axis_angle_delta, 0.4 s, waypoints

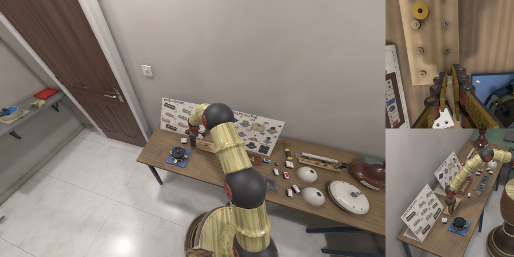R 648 232 49, 0 0 -100, -98 22 0, 8. Base. Camera 57 200 958, 64 4 -77, 7 -100 0

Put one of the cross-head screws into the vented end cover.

position: -0.3 1.0 6.3; gripper: 0.0
base: 0.0 0.0 0.0
